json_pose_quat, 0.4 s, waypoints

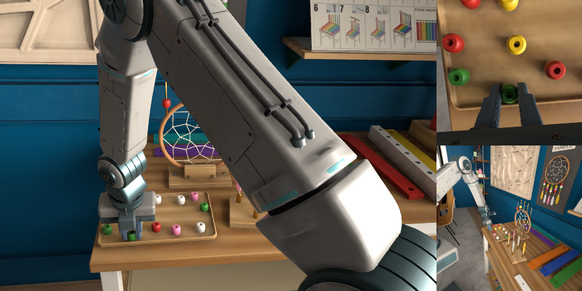R 578 35 23, 22 -10 -97, -44 -90 -1, 20. Base. Camera -22 242 590, 71 -52 -48, -56 -82 5
{"arm": {"position": [0.578, 0.035, 0.023], "rotation": [0.025, 0.966, -0.226, 0.120], "gripper": 0.020}, "base": [0.000, 0.000, 0.000]}

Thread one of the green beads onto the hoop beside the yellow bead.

{"arm": {"position": [0.582, 0.024, 0.069], "gripper": 0.010}}
